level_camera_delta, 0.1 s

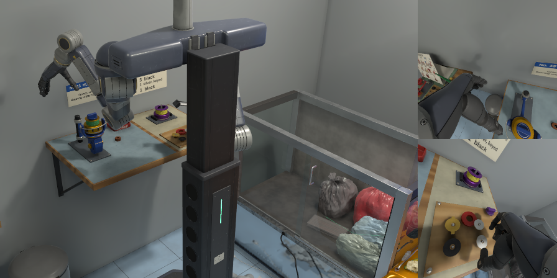R -36 955 1864, -1 100 1, -9 -1 100, 30, tips 16 16 107, 17 78 108, 6 44 74, -10 41 66, -21 40 60. L -538 686 1654, 16 96 24, 98 -14 -11, 96, tips 15 12 123, 21 -106 124, 4 -106 125, -13 -107 122, -28 -104 102. Base. Camera 987, 1 47 88, 100 -2 0

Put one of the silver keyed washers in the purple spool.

R501507499500500500501t500500500i500500500m500500500l500500500 L500500500 B500500500
